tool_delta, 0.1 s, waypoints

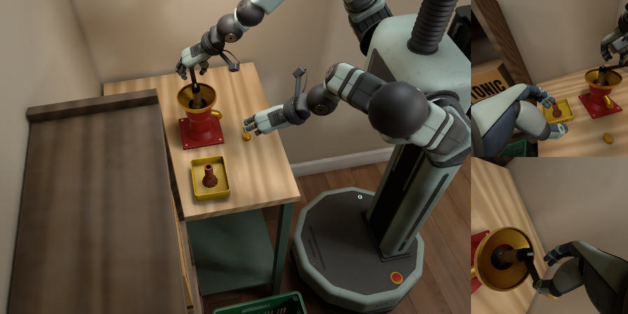R -137 821 954, -11 94 32, -97 -4 -23, 36, tips 12 15 104, 20 64 106, 6 63 106, -8 34 55. L 43 809 748, -24 82 51, 91 1 41, 42, tips 13 -12 104, 20 -66 105, 5 -66 105, -9 -34 55. Base. Camera 1833, -1 78 62, 100 2 0

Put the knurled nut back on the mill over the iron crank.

R502494476500499500501t500500500i500500500m500500500r500500500 L500500500500500501500t500500500i500500500m500500500r500500500 B500500500
